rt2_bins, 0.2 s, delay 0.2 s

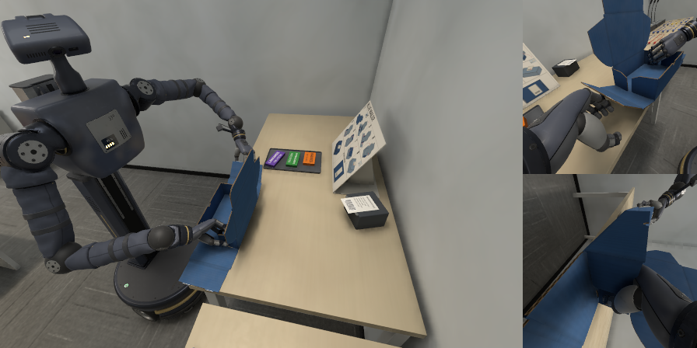R 557 -93 30, 79 9 -61, -8 100 4, 0, tips 15 41 124, 22 54 125, 5 53 125, -12 52 121, -26 52 108. L 462 272 73, -8 -43 -90, -88 45 -14, 42, tips 15 -18 124, 21 -75 126, 4 -75 125, -13 -75 122, -28 -78 110. Base. Camera 879 -510 721, -29 73 -62, 94 33 -6

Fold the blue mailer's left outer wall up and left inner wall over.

0 127 130 128 113 128 128 255 128 128 128 128 128 128 128 128 128 128 128 128 128 128 128 135 123 134 149 112 99 144 128 128 128 128 128 128 128 128 128 128 128 128 128 128 128 128 128 128
